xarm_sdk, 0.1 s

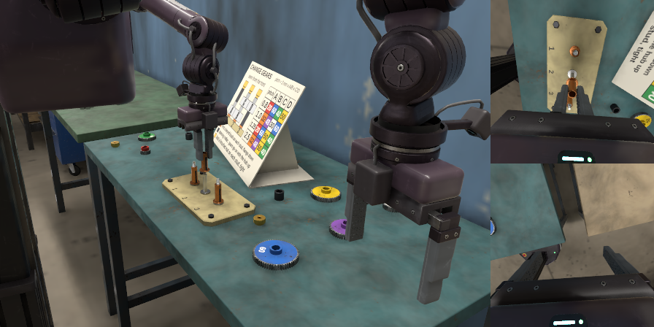R 330 -438 1090, 0 0 -100, 0 -100 0, 110. L 328 215 979, 0 1 -100, 98 18 0, 15. Base. Camera 32 -747 1362, 36 85 -38, 92 -39 0
right.set_servo_cartesian([330.3, -437.8, 1090.1, -179.9, 0.1, 0.0])
right.set_gripper_position(850)
left.set_servo_cartesian([327.6, 214.6, 979.0, 179.9, -0.3, 100.4])
left.set_gripper_position(116)
base.move(0.0, 0.0, 0.0)

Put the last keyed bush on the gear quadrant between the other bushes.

right.set_servo_cartesian([330.5, -438.1, 1089.9, -179.9, 0.1, 0.0])
left.set_servo_cartesian([327.6, 214.7, 967.6, 179.9, -0.4, 100.4])
left.set_gripper_position(0)
base.move(0.2, -0.1, 0.0)
